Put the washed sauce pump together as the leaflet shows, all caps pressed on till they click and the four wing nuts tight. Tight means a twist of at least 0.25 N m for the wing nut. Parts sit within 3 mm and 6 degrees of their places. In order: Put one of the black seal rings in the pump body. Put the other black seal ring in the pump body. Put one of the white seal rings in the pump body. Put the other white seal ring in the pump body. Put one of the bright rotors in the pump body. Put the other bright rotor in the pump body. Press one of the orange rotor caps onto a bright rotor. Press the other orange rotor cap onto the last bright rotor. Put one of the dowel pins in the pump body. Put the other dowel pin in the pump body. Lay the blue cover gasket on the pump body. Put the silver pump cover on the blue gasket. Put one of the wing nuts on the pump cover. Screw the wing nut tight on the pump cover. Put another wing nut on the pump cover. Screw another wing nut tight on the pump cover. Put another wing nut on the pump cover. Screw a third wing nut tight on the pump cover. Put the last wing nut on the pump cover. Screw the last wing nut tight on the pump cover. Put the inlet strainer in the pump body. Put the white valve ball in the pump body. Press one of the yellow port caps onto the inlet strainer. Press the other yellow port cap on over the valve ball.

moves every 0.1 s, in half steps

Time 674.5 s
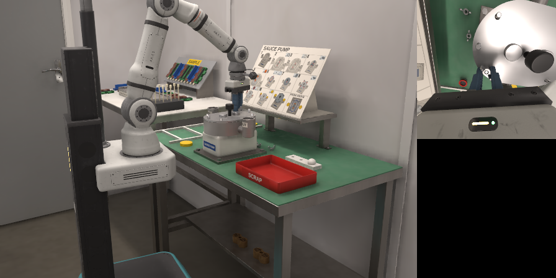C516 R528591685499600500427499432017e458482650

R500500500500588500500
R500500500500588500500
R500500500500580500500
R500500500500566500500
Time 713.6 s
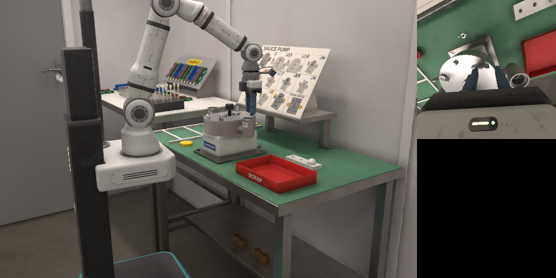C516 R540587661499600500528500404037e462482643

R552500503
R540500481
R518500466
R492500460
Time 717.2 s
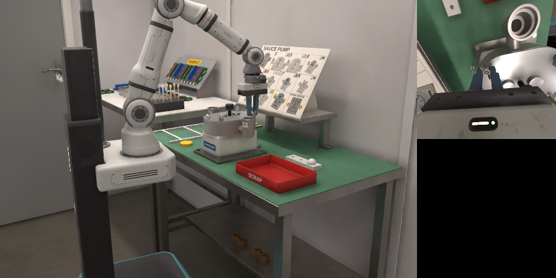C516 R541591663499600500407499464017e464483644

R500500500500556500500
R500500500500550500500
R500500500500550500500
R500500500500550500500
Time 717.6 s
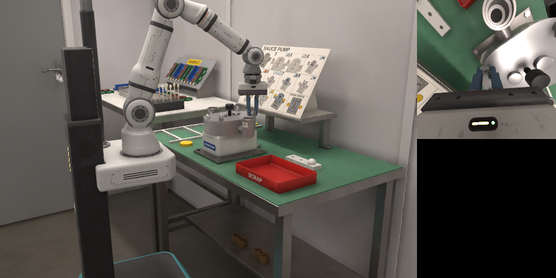C516 R541591663499600500400499501017e464483644

R500500500500548500500
R500500500500538500500
R500500500500528500500
R500500500500522500500
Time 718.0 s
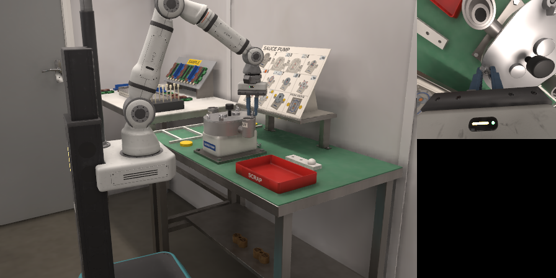C516 R541591663499600500404499526017e464483644

R500500500500520500500
R500500500500520500500
R500500500500520500500
R500500500500522500500
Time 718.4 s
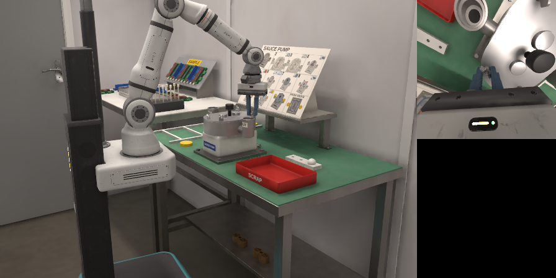C516 R541591663499600500407499537017e464483644

R500500500500522500500
R500500500500522500500
R500500500500522500500
R500500500500522500500
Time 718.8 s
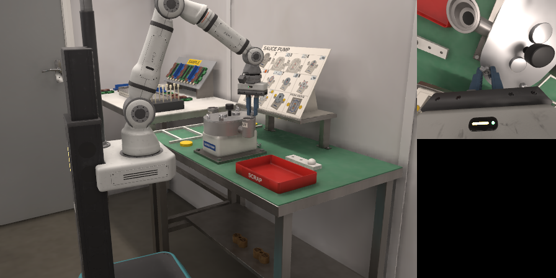C516 R541591663499600500412499547017e464483644

R500500500500522500500
R500500500500522500500
R500500500500522500500
R500500500500496500500
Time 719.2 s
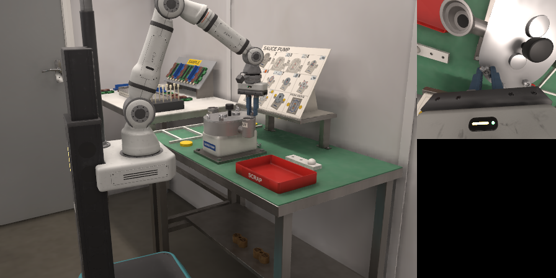C516 R541591663499600500418499557017e464483644

hold
hold
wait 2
R500500500500500500514
hold
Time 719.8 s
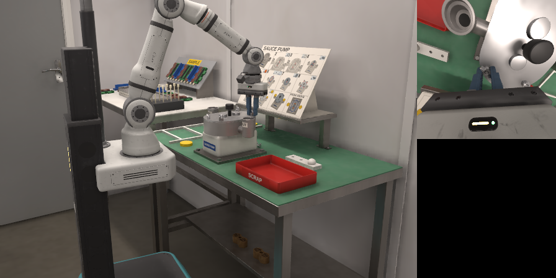C516 R541591663499600500415499553017e464483644

hold
hold
hold
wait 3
R500478500500498500533
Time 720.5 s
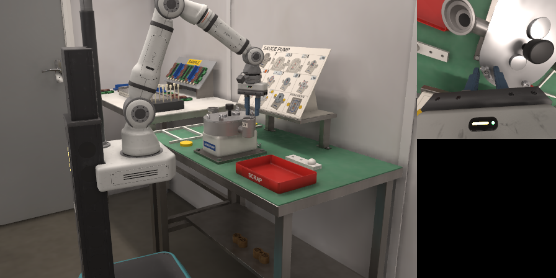C516 R541591663499600500415499553031e465483644

R496452501502494499500
R486428509506476498500
R474416522509454497500
R458426543515436495500
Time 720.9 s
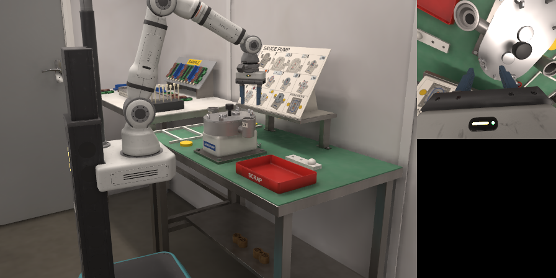C516 R538578666500600504407499537059e456480643

R444446563518424496500
R438472577521416499500
R437494584522410503500
R438508582522408507500
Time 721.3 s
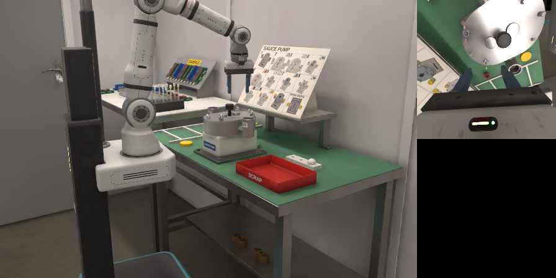C516 R526570681495598518402499478064e447479642

R440516577521408512500
R443520572520406514500
R446524568517406517500
R446524564514406521500
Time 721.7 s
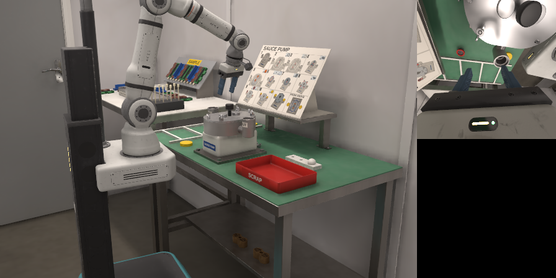C516 R514574696473594520438499422064e453480647

R447528559512408521500
R449530554508408523500
R452530551504408524500
R457534547500408523500
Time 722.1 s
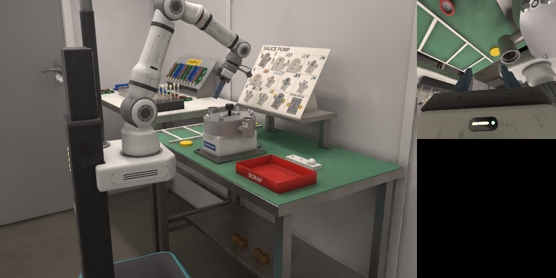C516 R503579707450587499501500400064e465486660

R460538544495408523500
R463544539491408522500
R472552529488408519500
R491564510487408517500
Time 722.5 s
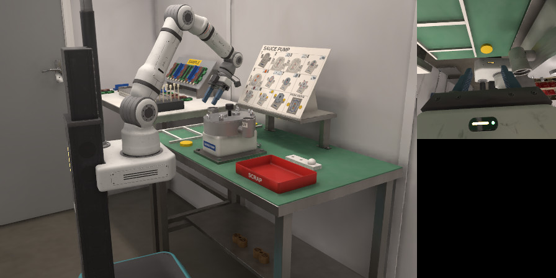C516 R496589715451577459564500423064e471496679

R511570490484408514500
R535570468481408511500
R557562456479408507500
R575556454480406503500
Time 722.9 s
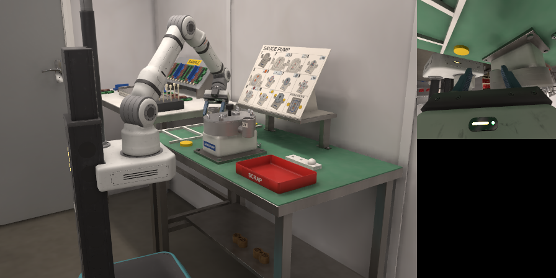C516 R502603710484566427598502480064e471505694

R589552458480408499500
R598548465482412496500
R604544471483420493500
R605540479487430492500
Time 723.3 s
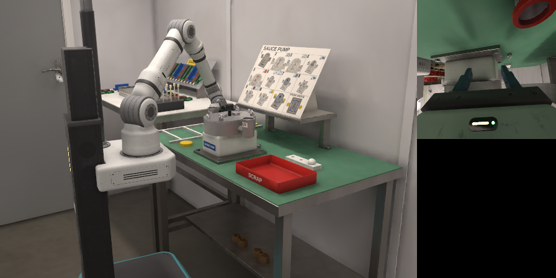C516 R522614702534555423591502542064e471508698

R604538482490444491500
R596534478495468493500
R585530472
R567518467502498499500
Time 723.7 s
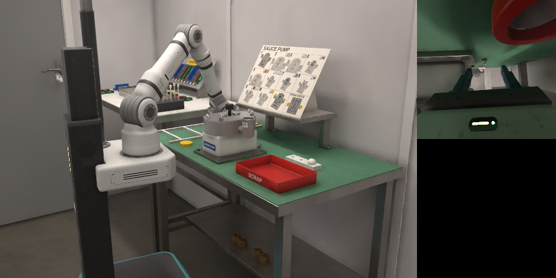C516 R542621698554550432577503564064e480513698

R542506464
R521500475
hold
hold
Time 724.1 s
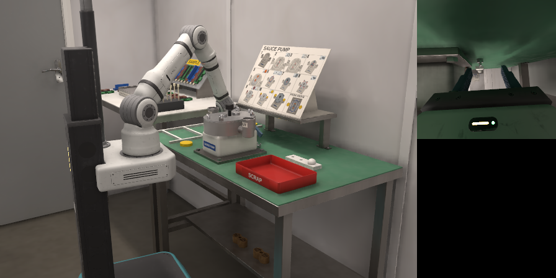C516 R548622693555550433577502564064e483514695

hold
R512510485
R525520470
R528526466
